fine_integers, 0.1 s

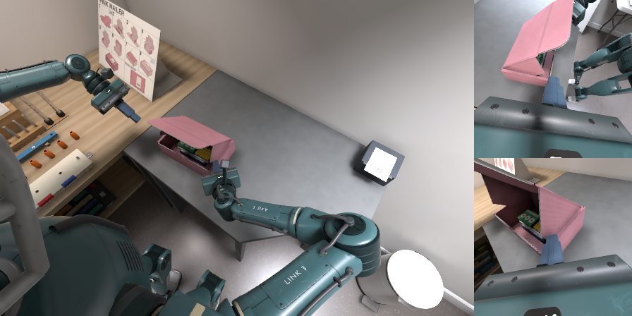R 464 -34 913, 68 56 -47, 64 -76 1, 0. L 470 256 1008, -7 -76 -65, -99 10 -1, 0. Base. Camera 159 -250 1594, 46 21 -87, 41 -91 0
46411,-3379,91253,-22834,-8436,-13765,0,46953,25607,100795,16014,-17808,7509,0,0,0,0

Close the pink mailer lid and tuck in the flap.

46217,-3244,89885,-23100,-8471,-13323,0,46587,24050,99723,15240,-16914,8272,16,6,5,1
